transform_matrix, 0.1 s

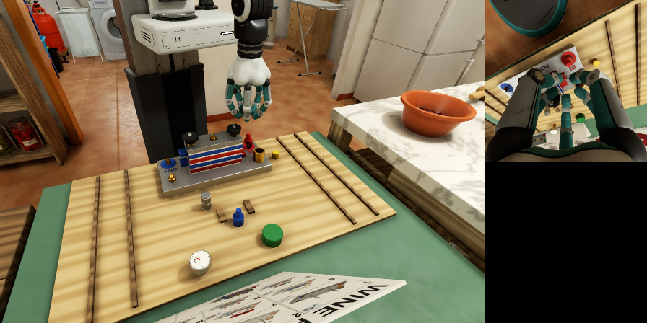R 440 10 161, 0 0 -100, 100 -7 0, 29, tips 0 -22 146, 22 -7 147, 14 18 146, -13 18 146, -21 -7 147. Base. Camera 914 -370 481, -61 48 -63, 60 80 3
matrix: 0.074 0.997 0.003 0.440 0.997 -0.074 -0.002 0.010 -0.002 0.003 -1.000 0.161; gripper: 0.029; thumb: 0.000 -0.022 0.146; index: 0.022 -0.007 0.147; middle: 0.014 0.018 0.146; ring: -0.013 0.018 0.146; little: -0.021 -0.007 0.147
base: 0.000 0.000 0.000

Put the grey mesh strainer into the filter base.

matrix: 0.038 0.999 0.002 0.462 0.999 -0.038 -0.003 -0.029 -0.003 0.003 -1.000 0.188; gripper: 0.030; thumb: 0.000 -0.023 0.146; middle: 0.014 0.019 0.146; ring: -0.014 0.019 0.146; little: -0.022 -0.007 0.147
